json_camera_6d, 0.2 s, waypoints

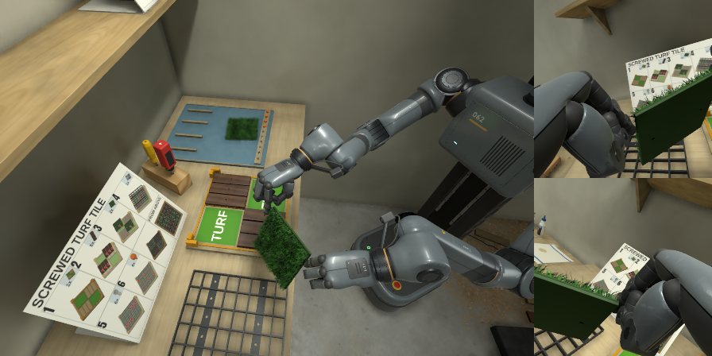R 0 77 691, -30 85 44, -85 -3 -52, 0, tips 23 44 81, 24 49 124, 6 44 75, -13 40 67. L 97 198 598, -50 36 79, 85 3 52, 0, tips 23 -44 80, 24 -49 124, 6 -44 75, -13 -40 67. Base. Camera 1726, 0 -63 -77
{"right": {"position": [0.000, 0.077, 0.691], "rotation": [0.426, 0.528, -0.735, -0.854, -0.034, -0.519], "gripper": 0.000, "thumb": [0.023, 0.044, 0.081], "index": [0.024, 0.049, 0.124], "middle": [0.006, 0.044, 0.075], "ring": [-0.013, 0.040, 0.067]}, "left": {"position": [0.097, 0.198, 0.598], "rotation": [-0.162, -0.934, 0.318, 0.851, 0.031, 0.524], "gripper": 0.000, "thumb": [0.023, -0.044, 0.080], "index": [0.024, -0.049, 0.124], "middle": [0.006, -0.044, 0.075], "ring": [-0.013, -0.040, 0.067]}, "base": [0.000, 0.000, 0.000]}

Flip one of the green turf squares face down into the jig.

{"right": {"position": [0.003, 0.079, 0.689], "rotation": [0.431, 0.525, -0.734, -0.852, -0.032, -0.523], "gripper": 0.000, "thumb": [0.023, 0.044, 0.081], "index": [0.024, 0.051, 0.124], "middle": [0.006, 0.044, 0.075], "ring": [-0.013, 0.040, 0.067]}, "left": {"position": [0.096, 0.194, 0.599], "rotation": [-0.156, -0.936, 0.314, 0.851, 0.034, 0.524], "gripper": 0.000, "thumb": [0.023, -0.045, 0.080], "index": [0.025, -0.055, 0.125], "middle": [0.006, -0.044, 0.075], "ring": [-0.013, -0.040, 0.067]}, "base": [0.000, 0.000, 0.022]}
